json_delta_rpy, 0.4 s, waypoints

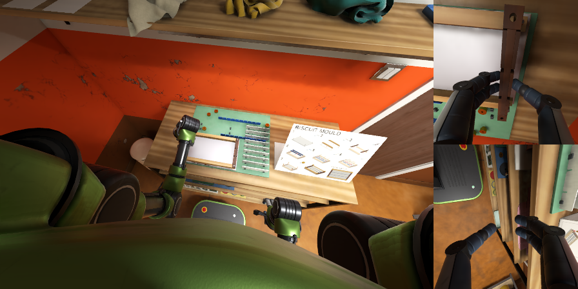R 187 -221 878, 38 0 -93, 93 0 38, 31, tips 0 -25 145, 12 24 147, -12 24 147. L 470 257 891, 8 -7 -99, 1 100 -7, 14, tips 0 16 144, 12 -15 146, -12 -15 146. Base. Camera 94 11 1662, 45 8 -89, 18 -98 0

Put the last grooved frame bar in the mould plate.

{"right": {"position": {"x": 0.0, "y": 0.1, "z": 0.0}, "thumb": {"thumb_x": 0.0, "thumb_y": -0.3, "thumb_z": 0.1}, "index": {"index_x": 0.0, "index_y": 0.3, "index_z": 0.1}, "middle": {"middle_x": 0.0, "middle_y": 0.3, "middle_z": 0.1}}, "left": {"position": {"x": -0.6, "y": 11.8, "z": -1.1}, "rotation": {"roll": 0.5, "pitch": -0.4, "yaw": -0.1}, "grip": 0.00, "thumb": {"thumb_x": 0.0, "thumb_y": -23.8, "thumb_z": -11.7}, "index": {"index_x": 0.0, "index_y": 19.2, "index_z": -8.3}, "middle": {"middle_x": 0.0, "middle_y": 19.2, "middle_z": -8.3}}, "base": {"forward": -0.1, "left": -0.1, "turn_left": 0.0}}
